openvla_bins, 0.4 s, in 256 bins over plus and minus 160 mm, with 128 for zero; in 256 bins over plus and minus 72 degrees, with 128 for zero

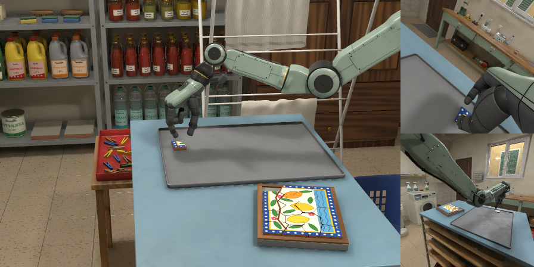R -56 -6 1779, 4 95 30, -95 13 -28, 15, tips 19 32 148, 20 80 150, 8 52 89, -14 48 80. Base. Camera 758, 1 -92 -39

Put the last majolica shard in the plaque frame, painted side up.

118 129 143 128 132 130 33 128 128 128 128 128 128 128 128 128 128 128 128 128 128 128
